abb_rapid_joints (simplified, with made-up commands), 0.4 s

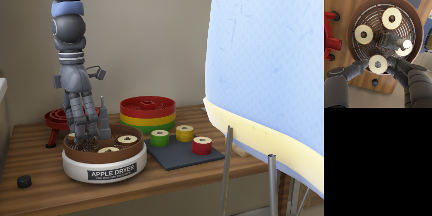R joints 100 -6 -117 95 -62 8 4, 632 229 112, -1 -1 -100, -99 -11 1, 48, tips 0 -37 177, 15 33 178, -15 34 178. Torso joints 768. Base. Camera -141 389 400, 85 -44 -28, -46 -89 0
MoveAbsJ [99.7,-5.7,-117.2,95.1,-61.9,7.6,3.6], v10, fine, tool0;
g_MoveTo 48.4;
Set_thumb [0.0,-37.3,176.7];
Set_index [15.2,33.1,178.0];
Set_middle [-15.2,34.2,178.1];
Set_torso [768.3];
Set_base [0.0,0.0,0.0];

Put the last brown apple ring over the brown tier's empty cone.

MoveAbsJ [97.8,-5.7,-118.3,94.5,-60.8,5.7,3.1], v80, fine, tool0;
g_MoveTo 33.7;
Set_thumb [0.0,-33.8,175.6];
Set_index [15.2,30.2,177.4];
Set_middle [-15.2,31.6,177.4];
